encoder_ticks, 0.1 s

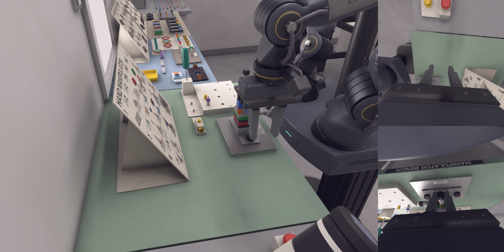R joints -90 35 -19 131 -45 35 109, 249 48 862, 50 -1 -87, 1 100 -1, 17. L joints -14 4 -19 103 -20 73 -89, 379 306 983, 0 0 -100, 100 0 0, 36. Torso joints 430. Base. Camera 587 753 1323, -10 -82 -56, -99 14 -4
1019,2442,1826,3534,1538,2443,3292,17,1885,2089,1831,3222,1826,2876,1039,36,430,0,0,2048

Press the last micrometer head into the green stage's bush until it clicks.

1033,2446,1819,3529,1530,2435,3282,0,1885,2090,1831,3221,1826,2876,1039,36,430,0,0,2048
